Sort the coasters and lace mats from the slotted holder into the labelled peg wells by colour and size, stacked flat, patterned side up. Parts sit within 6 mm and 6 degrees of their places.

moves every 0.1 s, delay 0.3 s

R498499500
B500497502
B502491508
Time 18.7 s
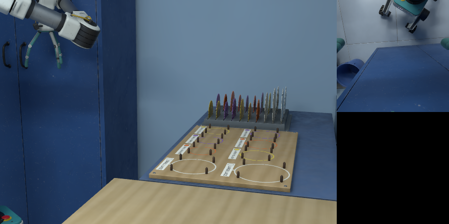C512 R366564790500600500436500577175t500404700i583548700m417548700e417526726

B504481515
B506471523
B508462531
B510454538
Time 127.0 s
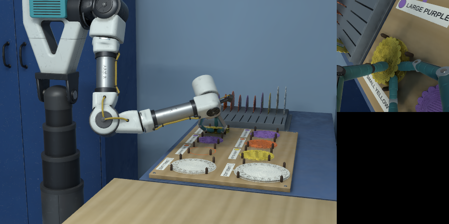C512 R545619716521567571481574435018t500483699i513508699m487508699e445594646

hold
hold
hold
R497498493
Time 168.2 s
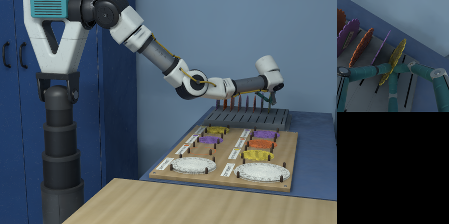C512 R612604787522561576596500473000t500492699i505503699m496503700e518569686

R494467485
hold
R497493497
hold
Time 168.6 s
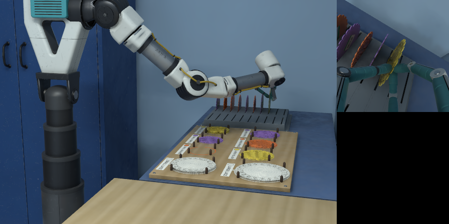C512 R611597784522561576596500472000t500492699i505503699m496503699e518569683

hold
R495493487501501501500t500512495i485491493m516490492
R491488474501502502500t500514494i482490491m519488490
R487482457501505505500i482489491e492507470
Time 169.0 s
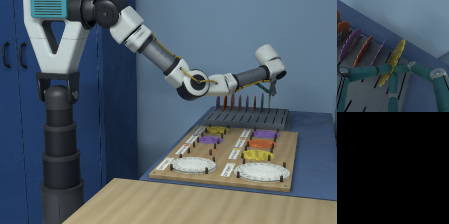C512 R610593782522561576596500473000t500492699i505503699m496503699e519568681

R483480446502507509500t500514495e488508465
R481481439503510513500e485510463
R480484436504512515500e482509463
R480487434504513516500e481509464
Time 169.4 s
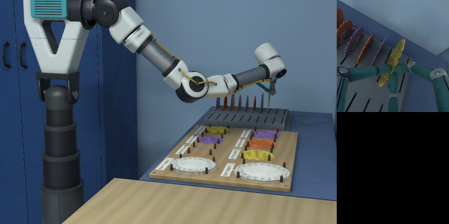C512 R608590775522561576595502470000t500492699i505503699m497503699e517570675

R481489434504514516500e480508467
R481492433504514517500e480508469
R481493433504513517500e480507471
R480496433504513517500e479505472
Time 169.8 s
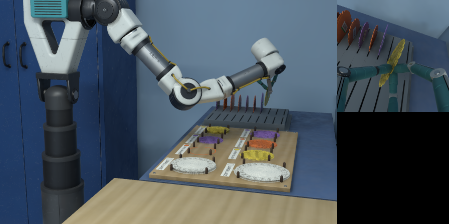C512 R603585754523561576589518458000t500492699i505503699m497503699e511574662

R481497434503513516500e479504473
R481499434503514516500e479503474
R481500434503514517500e480502475
R481502433504514517500e480501476
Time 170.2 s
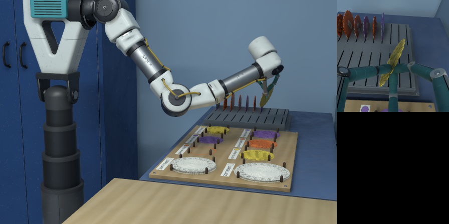C512 R596583731523562575576537446000t500492699i505503699m497503699e503577651

R481503433504513517500e481500476
R481505434504513516500e481499477
R482505435503513516500e483497477
R482507435503514516500e482494475
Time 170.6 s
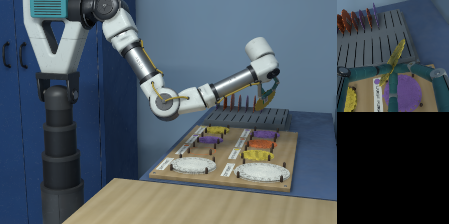C512 R590583708523563574557552437000t500492699i505503699m497503699e494578642

R482508435503514517500e480488466
R482510434504514517500e480485465
R482510435504513516500e481484466
R482512436504513516500e481481465
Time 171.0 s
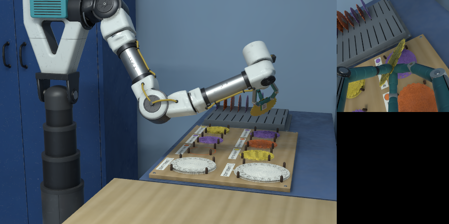C512 R585585686523564573536564432000t500492699i505503699m497503699e487578634

R482514437503513516500
R483516436503514516500
R483519437503513516500
R484524442502511513500
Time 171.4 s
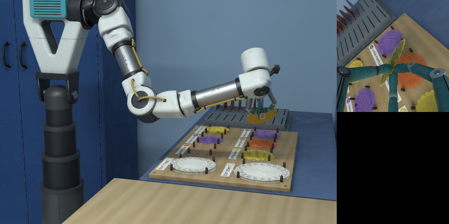C512 R579590663522565573511572432000t500492699i505503699m497503699e479574622

R486530450501508509500e496491490
R490536467501505505500e499499499
R495541485e502505506
R498542498e504508509
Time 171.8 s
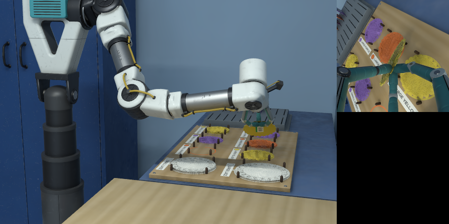C512 R573596641520566572488575435000t500492699i505503699m497503699e473568613

R500538503t500511496i486492493m514491493
R500529504t500504499i495497498m505497498
R500521504t500499500i501500500m499500500
Rt500498500
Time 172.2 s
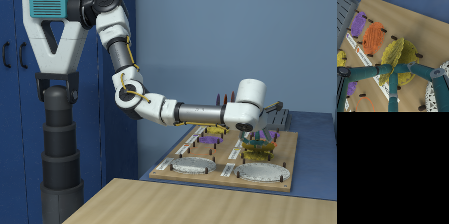C512 R571610633521566572482575437000t500492699i505503699m497503699e472569614

R499504502t500498500i502499499m499499499
Rt500498500i502500499m498500499
Rt500495500i506503499m493502499
Rt500493500i507503500m491504500
